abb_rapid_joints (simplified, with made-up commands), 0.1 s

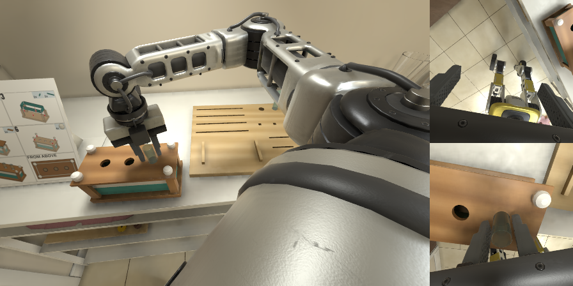R joints 88 45 -91 114 -92 89 92, 394 -155 989, -1 0 -100, -37 -93 0, 31. L joints 145 39 -112 100 133 -99 56, 365 171 1254, 0 0 -100, 0 -100 0, 110. Torso joints 458. Base. Head -49 48. Camera 92 -60 1329, 44 -51 -74, -76 -65 0
T_ROB_R: MoveAbsJ [88.2,44.7,-90.5,114.2,-91.6,89.0,91.5], v10, fine, tool0;
T_ROB_R: g_MoveTo 30.7;
T_ROB_L: MoveAbsJ [145.1,39.4,-112.0,100.2,132.8,-98.7,55.9], v10, fine, tool0;
T_ROB_L: g_MoveTo 110.0;
Set_torso [457.8];
Set_base [0.0,0.0,0.0];
Set_head [-49.2,48.1];

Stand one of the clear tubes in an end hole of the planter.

T_ROB_R: MoveAbsJ [88.2,44.6,-90.6,114.2,-91.6,89.0,91.6], v10, fine, tool0;
T_ROB_R: g_MoveTo 40.3;
